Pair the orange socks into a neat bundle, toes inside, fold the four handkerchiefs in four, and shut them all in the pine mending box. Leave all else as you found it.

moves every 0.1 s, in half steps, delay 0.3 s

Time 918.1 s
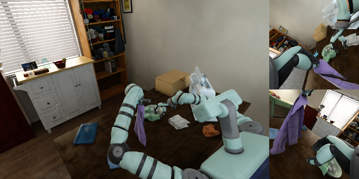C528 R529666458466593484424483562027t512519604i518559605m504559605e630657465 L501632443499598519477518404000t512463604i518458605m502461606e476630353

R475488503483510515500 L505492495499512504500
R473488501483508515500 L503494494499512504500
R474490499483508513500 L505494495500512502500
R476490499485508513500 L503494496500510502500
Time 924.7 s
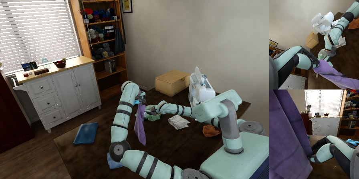C528 R494674455436566461442491581013t513526604i518552605m504553605e607671455 L502630441498598517452514414000t512464604i518458605m502461606e477630356

Rt500498501
Rm500499500
hold
hold
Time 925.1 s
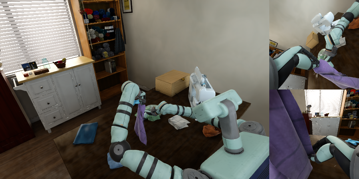C528 R494674454436566462442491581009t513529604i518550604m504553605e607672455 L502630441498598517452514414000t512464604i518458605m502461606e477630356

hold
Rt500506499i501497500m500496499
hold
Rt500506499i500497500m500496499
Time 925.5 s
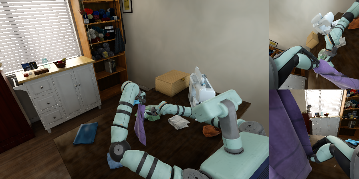C528 R494674454436566461442491581012t513527605i518552605m504552605e607672455 L502630441498598517452514414000t512464604i518458605m502461606e477630356

Rt501506499i500497500m500496499
Ri499496499m500496499
Ri499496499m500496499
Ri499495499m500496499
